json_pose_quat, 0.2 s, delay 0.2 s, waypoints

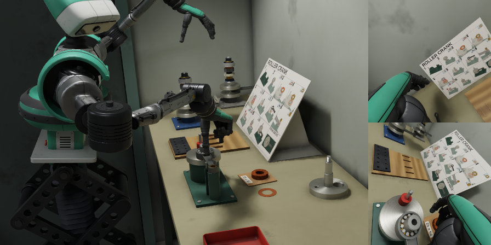R 426 -174 133, 1 1 -100, 66 75 1, 52, tips 15 1 125, 15 91 125, 6 44 75, -10 40 66, -22 39 60. L 480 294 385, 1 -1 -100, -100 1 -1, 96, tips 15 12 123, 21 -106 124, 4 -106 125, -13 -107 122, -28 -104 102. Base. Camera 169 -1478 660, 12 94 -32, 98 -16 -8
{"right": {"position": [0.426, -0.174, 0.133], "rotation": [0.000, -0.352, -0.936, -0.008], "gripper": 0.052, "thumb": [0.015, 0.001, 0.125], "index": [0.015, 0.091, 0.125], "middle": [0.006, 0.044, 0.075], "ring": [-0.010, 0.040, 0.066], "little": [-0.022, 0.039, 0.060]}, "left": {"position": [0.480, 0.294, 0.385], "rotation": [0.001, 0.704, -0.711, 0.005], "gripper": 0.096, "thumb": [0.015, 0.012, 0.123], "index": [0.021, -0.106, 0.124], "middle": [0.004, -0.106, 0.125], "ring": [-0.013, -0.107, 0.122], "little": [-0.028, -0.104, 0.102]}, "base": [0.000, 0.000, 0.000]}

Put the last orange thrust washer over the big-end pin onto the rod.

{"right": {"position": [0.499, -0.217, 0.087], "rotation": [0.003, -0.385, -0.923, -0.005], "gripper": 0.028, "thumb": [0.016, 0.016, 0.106], "index": [0.016, 0.073, 0.107], "middle": [0.006, 0.044, 0.074], "ring": [-0.010, 0.040, 0.065], "little": [-0.021, 0.039, 0.060]}, "left": {"rotation": [0.000, 0.708, -0.707, 0.000]}}
